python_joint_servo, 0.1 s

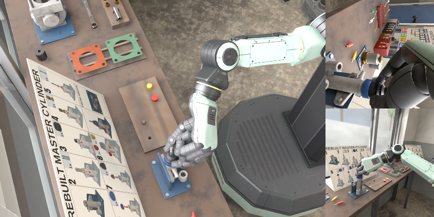R joints -6 -4 113 43 -65 -110, 571 182 143, 76 11 -64, -11 99 3, 11, tips 17 35 148, 21 76 150, 8 54 76, -13 52 68. Torso joints 700. Camera 683 504 985, -13 -47 -87, -96 27 -1
arm.servo_j([-0.107, -0.065, 1.964, 0.752, -1.140, -1.913])
arm.gripper.move(0.011)
arm.move_thumb(0.017, 0.035, 0.148)
arm.move_index(0.021, 0.076, 0.150)
arm.move_middle(0.008, 0.054, 0.076)
arm.move_ring(-0.013, 0.052, 0.068)
torso.move(0.700)

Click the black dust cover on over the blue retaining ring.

arm.servo_j([-0.109, -0.063, 1.938, 0.749, -1.134, -1.922])
arm.gripper.move(0.000)
arm.move_thumb(0.021, 0.057, 0.142)
arm.move_index(0.025, 0.053, 0.142)
torso.move(0.699)
